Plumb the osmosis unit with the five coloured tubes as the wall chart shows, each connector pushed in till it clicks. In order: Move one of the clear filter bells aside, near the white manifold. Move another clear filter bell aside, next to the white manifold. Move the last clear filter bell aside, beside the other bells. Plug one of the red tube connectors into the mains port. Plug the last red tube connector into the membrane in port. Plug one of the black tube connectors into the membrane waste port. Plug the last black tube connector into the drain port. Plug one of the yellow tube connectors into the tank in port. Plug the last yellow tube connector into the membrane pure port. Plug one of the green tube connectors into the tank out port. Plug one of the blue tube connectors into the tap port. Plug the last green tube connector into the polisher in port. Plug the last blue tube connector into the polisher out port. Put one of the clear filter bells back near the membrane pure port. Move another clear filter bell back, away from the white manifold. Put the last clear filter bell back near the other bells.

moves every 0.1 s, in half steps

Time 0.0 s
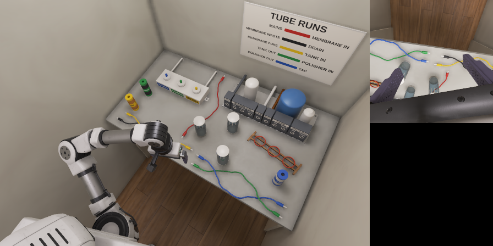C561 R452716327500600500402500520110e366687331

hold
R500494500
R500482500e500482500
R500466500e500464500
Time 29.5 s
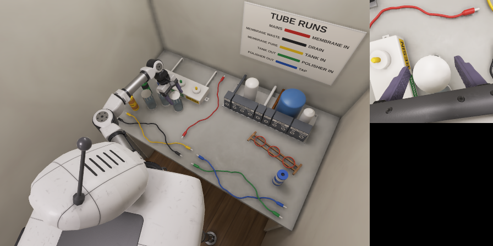C561 R447763433531593479444500417081e381706369

R500436500
R500454500e503472499
R500476500e501482498
hold
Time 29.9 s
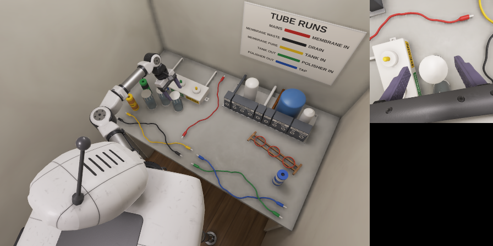C561 R447755433531593479444500417081e381700368

hold
hold
R512500508500494500463
R525500516499486497500
R545500530499476497500
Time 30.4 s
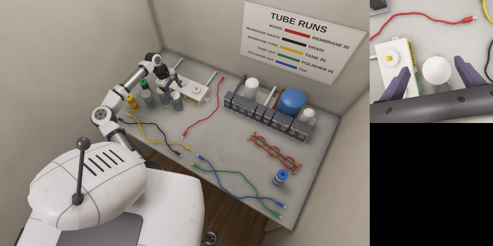C561 R450755435532593480448500415081e383701369

R563500541499468497500
R579498553499460497500
R592498563500452496500
R598498569500448496500
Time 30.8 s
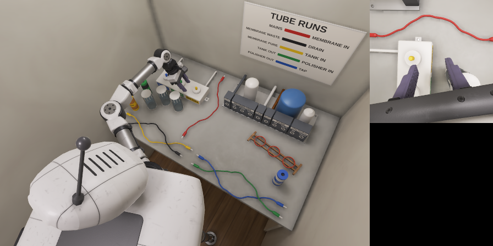C561 R466755445539592489474500404044e392701376

R600496569500446496500
R599496571503446495500
R597496570503446495500
R597496570503446495500
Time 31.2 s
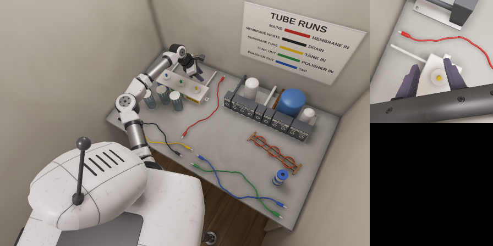C561 R487754459543590505513499401044e408700383

R597498570504446495500
R595508571504444495500
R589520569504440495500
R574542559504440497500
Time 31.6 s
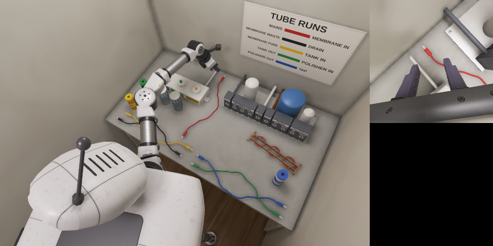C561 R507756473541588523551499414044e429700387

R556560546505442498500
R532572531504450500500
R516572518503460499500
R505558509502472501500
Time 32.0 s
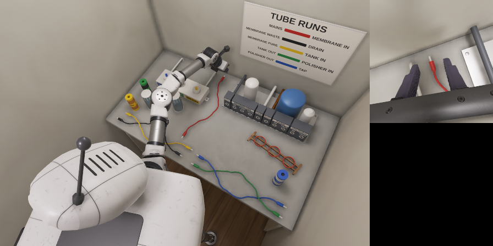C561 R516770480530588538578500438044e442705388

R501540503502484501500
R498520499500492500500
R497508501
hold
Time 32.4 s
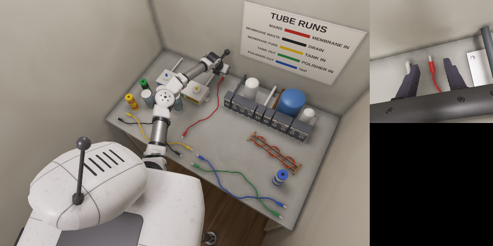C561 R516775481527588540583500445044e444707388

hold
R498514499500500500484
R497532501
R495554502
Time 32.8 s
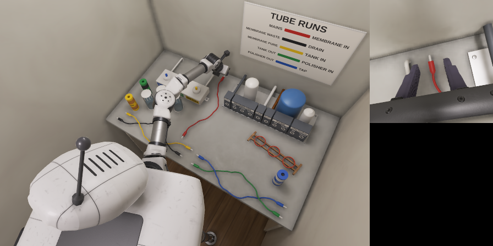C561 R515778481527588540583500445044e444709388

R494562504
R495556502
R497542501502498501500
R499532502
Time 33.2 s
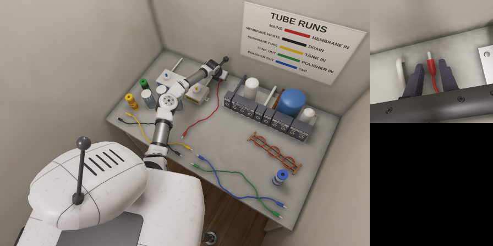C561 R514790481527587541584500445028e445715388

R500528500
R500518500
hold
hold
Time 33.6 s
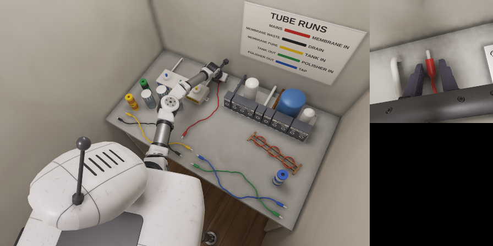C561 R514794481526587541584500445028e446718388

R500500500500500500472
hold
hold
hold
hold
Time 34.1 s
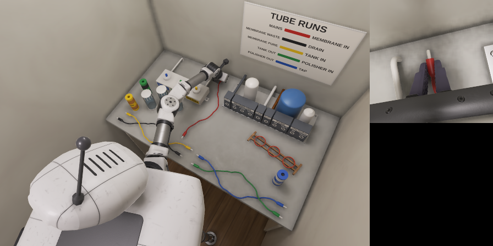C561 R514794481526587541584500445013e446718388

hold
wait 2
R501482498
R501462498
R503432499e488454503
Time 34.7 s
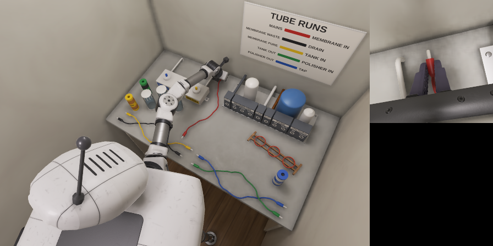C561 R514788481526587541584501445013e445715388

R504410497e490440502
R507392494
R511384490498500499500
R521382483
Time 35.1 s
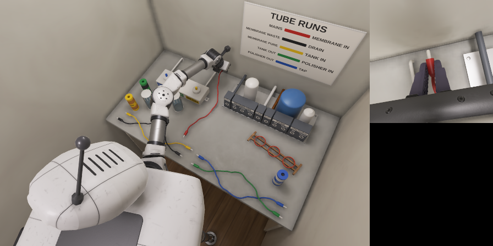C561 R516765479527587541584500445013e443701388

R531386477
R542394467
R553402459
R565418447
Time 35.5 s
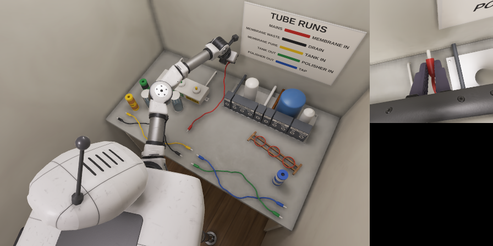C561 R526743471527587541584500445013e444688385

R576434438
R583454428500502500500
R585470423
R578488411e523480489
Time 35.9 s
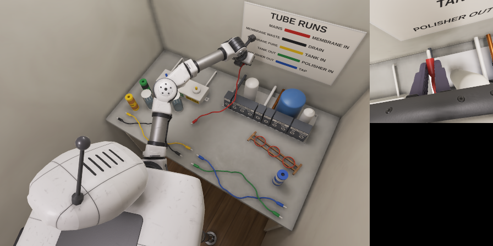C561 R543734455527587540583500445013e451680382

R569500402e510498498
R554512395e496512505
R541522391e490512506
R526532388e485518508
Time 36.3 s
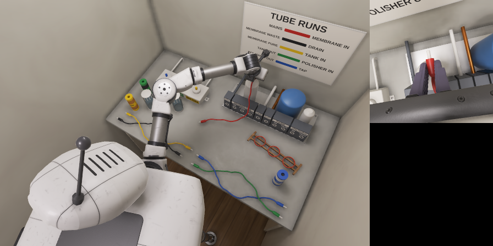C561 R553737432527587541583500445013e451680382

R518536387e487510505
R506544388e487510505
R501548390e489520508
R496554392e494522508
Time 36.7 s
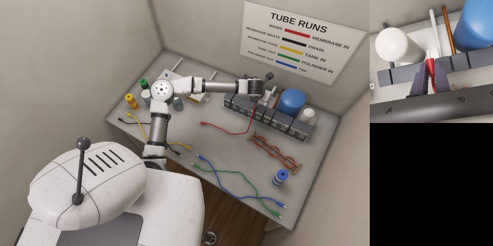C561 R554747408527587541583500444013e448683383

R494558395
R495564398
R499570404
R503578419
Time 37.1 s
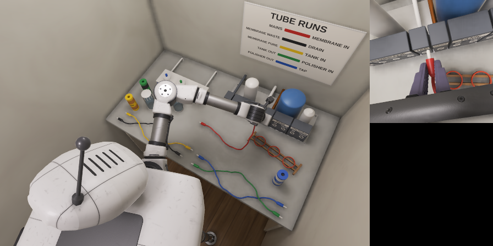C561 R553761388527587541583500445013e451687384

R507582439
R512586466
R516584490
R515566505
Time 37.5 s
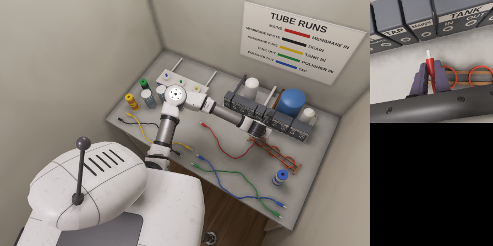C561 R556779382527588540583500445013e458696385

R512544512
R506522510
hold
hold
hold
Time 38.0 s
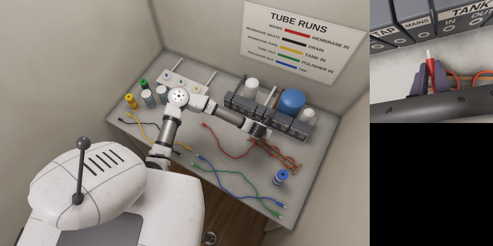C561 R557783383527588540583500445013e460700385

hold
R506500512
R512500521497500501500
R514500527
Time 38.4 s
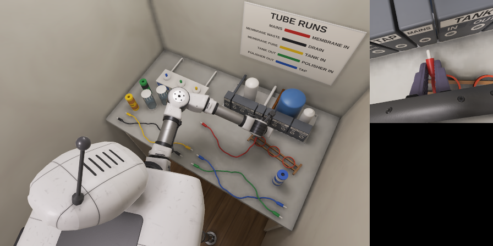C561 R559783386527588539583500445013e460701385

R513500524497498501500
R510500520
R509500518
R508500515502500501500
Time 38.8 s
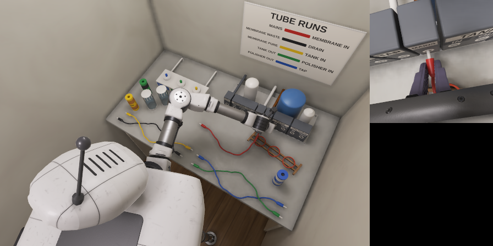C561 R561783390526589539584499445013e461702385

R508500515
R508500515503500499500
R510500520
R512500521504500497500
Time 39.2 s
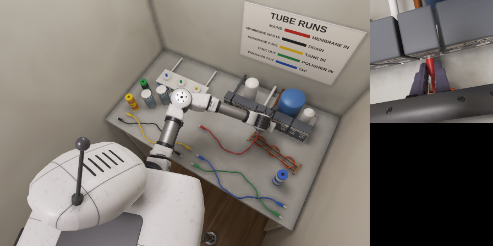C561 R562783392526589539583500445013e462702384

R513500524
R516500527
R518502533506500496500
Re505496498
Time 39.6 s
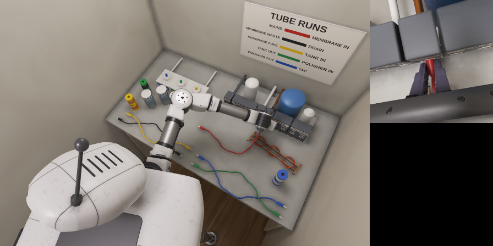C561 R563783393525589539584501445013e463703384

R514500527
hold
hold
R509500518
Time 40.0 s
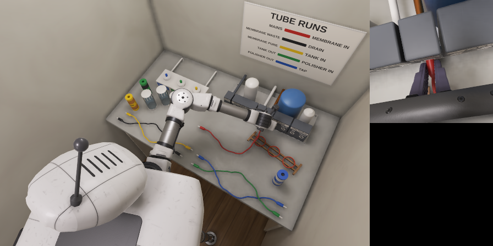C561 R563783393525589539584501445013e464702384

R504500511504500495500
R499500502502500496500
R495500496501500498500
R494500493500500500500
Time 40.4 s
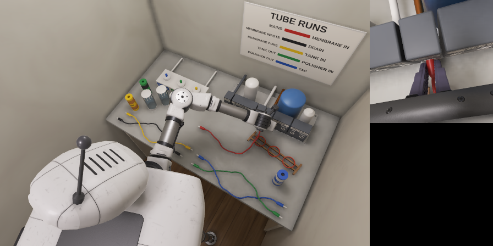C561 R563783393526588540584500445013e463702384

hold
hold
R497500496499500502515
R500500500
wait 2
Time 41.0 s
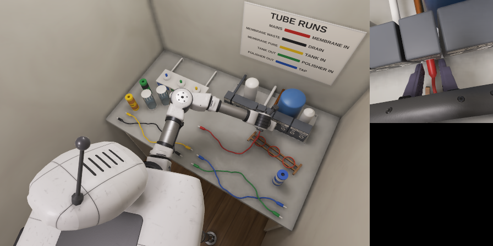C561 R563783393526588539584500445028e463702384

hold
hold
hold
R496484498500496500500
R494466495500492500500
